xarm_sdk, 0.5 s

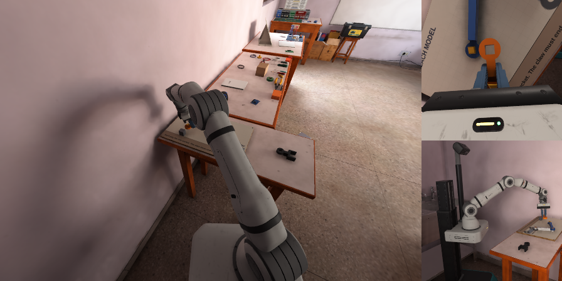R 682 271 70, 7 -31 -95, -98 -18 -1, 15. Base. Camera 3 152 657, 69 2 -73, 2 -100 0
arm.set_servo_cartesian([682.0, 270.7, 70.1, -179.3, -18.2, -79.7])
arm.set_gripper_position(119)
base.move(0.0, 0.0, 0.0)

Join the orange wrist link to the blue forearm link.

arm.set_servo_cartesian([721.5, 273.3, 55.7, -179.3, -18.2, -79.6])
arm.set_gripper_position(0)
base.move(-0.1, 0.0, 0.0)
